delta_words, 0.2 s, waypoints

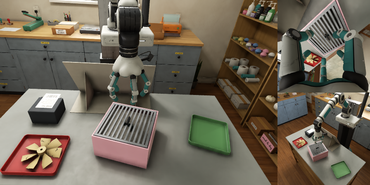R -22 361 525, 0 100 -1, -25 -1 -97, 91, tips 0 -56 147, 50 -16 147, 31 42 146, -31 42 147, -50 -16 147. Base. Camera 599, 3 56 83, 100 -5 0

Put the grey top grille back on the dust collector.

R left 1 up 2 away 2 tipaway 1 close 1t500503500i501500500m500501500r499501500l499500500 B500500500
